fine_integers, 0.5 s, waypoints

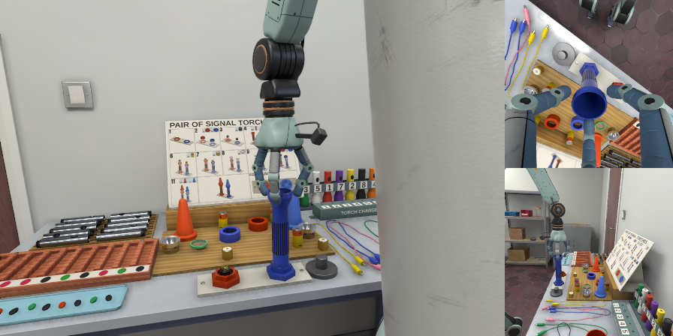R 364 -1 186, 0 0 -100, 19 98 0, 58, tips 0 -37 146, 32 19 146, -32 19 147. Base. Camera -134 303 351, 88 -43 -19, -45 -89 -3
36423,-141,18587,-3051,-31255,41,5825,0,-3706,14641,3248,1855,14642,-3178,1876,14659,0,0,0

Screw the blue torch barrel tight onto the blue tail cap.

36357,-176,18585,14439,-27901,20,5860,0,-3768,14637,3173,1801,14639,-3212,1791,14659,12,2,3
